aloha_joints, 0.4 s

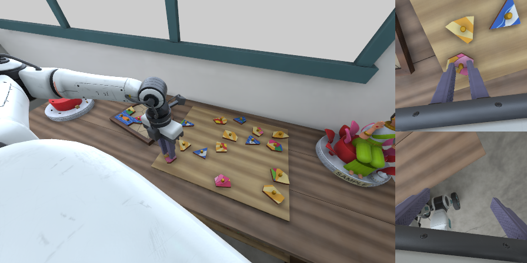R joints -2 107 13 126 -70 89 -117, 320 -366 184, 0 0 -100, -42 -91 0, 128. L joints 86 78 -97 130 -98 82 54, 328 319 38, 0 0 -100, 3 -100 0, 24. Torso joints 326. Base. Head 36 47. Camera 135 46 495, 55 40 -73, 58 -81 0
[1.494, 1.369, -1.697, 2.268, -1.711, 1.429, 0.940, 0.19, -0.042, 1.860, 0.235, 2.203, -1.226, 1.549, -2.035, 1.00, 0.326, 0.000, 0.000, 0.000, 0.621, 0.821]

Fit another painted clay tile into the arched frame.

[1.484, 1.366, -1.702, 2.265, -1.723, 1.418, 0.948, 0.06, -0.042, 1.860, 0.235, 2.203, -1.226, 1.549, -2.035, 1.00, 0.326, 0.000, 0.000, 0.000, 0.619, 0.821]
